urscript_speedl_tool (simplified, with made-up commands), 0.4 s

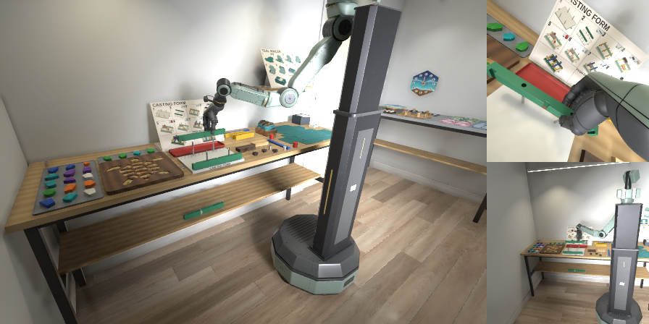R -179 352 1255, 2 99 -15, -58 14 80, 16, tips 20 37 148, 30 73 150, 8 73 150, -13 51 68. Base. Camera 488, 1 39 92, 100 -1 0

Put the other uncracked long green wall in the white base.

speedl(in_tool([-0.001, 0.004, 0.031, 0.03, 0.00, 0.05]), a=5)
rq_move(251)
set_thumb([0.000, 0.000, 0.000])
set_index([0.000, 0.000, 0.000])
set_middle([0.000, 0.000, 0.000])
set_ring([0.000, 0.000, 0.000])
set_base([0.000, 0.000, 0.000])
